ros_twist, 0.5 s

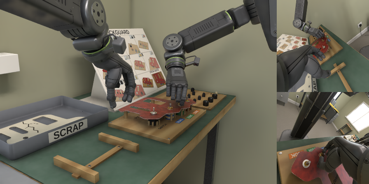R 445 -76 30, -5 5 -100, -80 59 7, 5, tips 14 26 90, 15 52 91, 6 36 61, -8 34 55, -18 33 49. L 384 178 108, 0 0 -100, -38 92 0, 40, tips 13 -13 104, 20 -66 105, 6 -65 105, -8 -34 56, -18 -33 50. Base. Camera -68 461 273, 78 -57 -26, -59 -81 1

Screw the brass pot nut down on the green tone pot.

right_twist: {linear: {x: 0.000, y: -0.001, z: 0.004}, angular: {x: 0.00, y: 0.00, z: -1.54}}
right_gripper: {position: 0.001}
right_thumb: {thumb_x: 0.001, thumb_y: 0.008, thumb_z: -0.004}
right_index: {index_x: 0.001, index_y: -0.010, index_z: -0.004}
right_middle: {middle_x: 0.000, middle_y: 0.000, middle_z: -0.008}
right_ring: {ring_x: 0.000, ring_y: 0.000, ring_z: -0.007}
right_little: {little_x: -0.001, little_y: 0.002, little_z: -0.008}
left_twist: {linear: {x: -0.001, y: 0.000, z: 0.000}, angular: {x: 0.00, y: 0.00, z: 0.00}}
left_gripper: {position: 0.039}
left_thumb: {thumb_x: 0.000, thumb_y: 0.000, thumb_z: 0.000}
left_index: {index_x: 0.000, index_y: 0.000, index_z: 0.000}
left_middle: {middle_x: 0.000, middle_y: 0.000, middle_z: 0.000}
left_ring: {ring_x: 0.000, ring_y: 0.000, ring_z: 0.000}
left_little: {little_x: 0.000, little_y: 0.000, little_z: 0.000}
cmd_vel: {linear: {x: 0.000, y: 0.000}, angular: {z: 0.000}}
